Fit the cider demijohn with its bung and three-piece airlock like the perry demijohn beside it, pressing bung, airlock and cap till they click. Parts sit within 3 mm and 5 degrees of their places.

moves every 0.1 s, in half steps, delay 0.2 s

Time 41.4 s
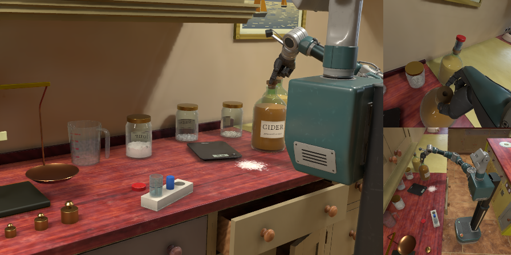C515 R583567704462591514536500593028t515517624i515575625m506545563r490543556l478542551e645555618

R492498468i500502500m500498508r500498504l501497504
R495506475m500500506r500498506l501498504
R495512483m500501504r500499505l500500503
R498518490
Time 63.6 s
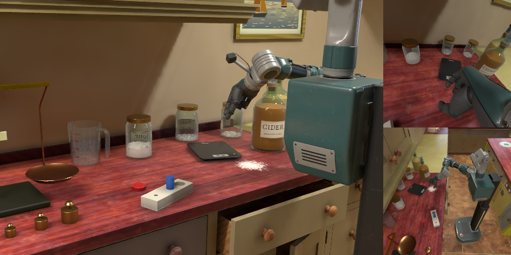C515 R528584606459591498495500600023t515520624i515573625m506543574r490540566l478539560e615558626

R429530419500486500500e403484486
R429532419500486500500
R428530421500486500500
R428534421500486500500
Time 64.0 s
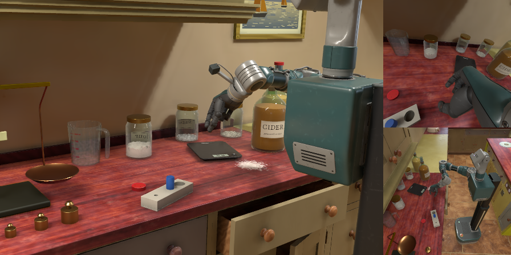C515 R513591590459591494485500599023t515520624i515573625m506543574r490540566l478539560e593558624

R430540421499488502500e416518463
R434546423499488502500
R443554433500490500500
R455560448500492500500
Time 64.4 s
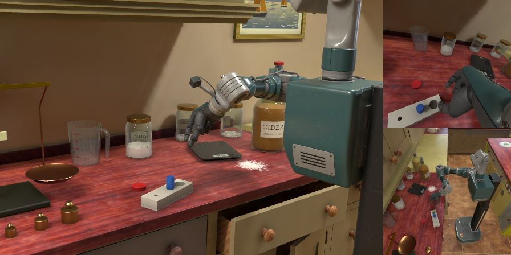C515 R497598574460591490476500597023t515520624i515573625m506543574r490540566l478539560e573561617

R474556469
R492546488
R501526498
hold
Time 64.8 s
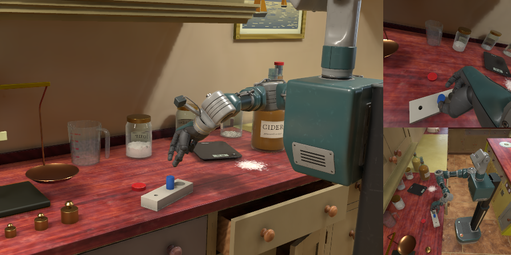C515 R488610563461591487470500595023t515520624i515573625m506543574r490540566l478539560e562568610

R500500497
hold
hold
hold
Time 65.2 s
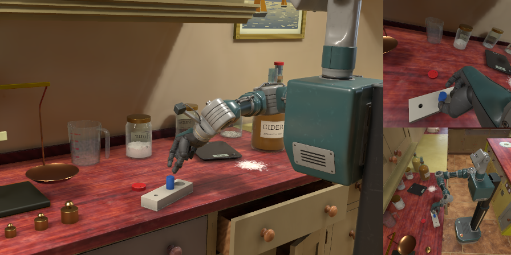C515 R488614563461591487470500595023t515520624i515573625m506543574r490540566l478539560e563570610

R499510502t500502500i500498500
R495522506t501508499i501492499m500500498r500501499l501500499e504506501
R496530505t500502500i500497500m500501500r500501500l501500500e506508502
R499530502t500499500i500501500
